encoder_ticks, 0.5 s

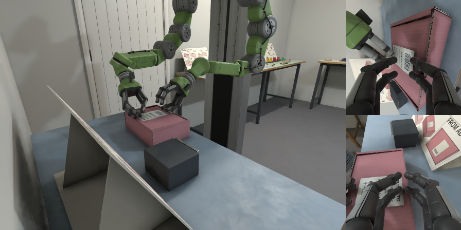R joints -6 19 29 42 68 -87 42, 641 28 902, 22 68 -70, 95 -30 1, 4, tips 18 -10 147, 18 10 146, -18 10 146, -18 -10 146. L joints -23 -28 28 99 1 -51 29, 523 48 908, 80 -18 -57, -55 13 -82, 26, tips 19 21 146, 18 -21 146, -18 -21 147, -18 21 147. Torso joints 774. Base. Camera 1073 624 1169, -68 -64 -36, -68 73 -2
1977,2267,2373,2529,2822,1057,2530,4,18,-10,147,18,10,146,-18,10,146,-18,-10,146,1782,1725,2367,3169,2056,1467,2374,26,19,21,146,18,-21,146,-18,-21,147,-18,21,147,774,0,0,2048

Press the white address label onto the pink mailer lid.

1977,2270,2368,2524,2821,1061,2525,4,18,-10,146,18,10,146,-18,10,147,-18,-10,146,1780,1719,2369,3175,2055,1463,2377,28,19,23,146,18,-23,146,-18,-23,147,-18,23,147,773,0,0,2048
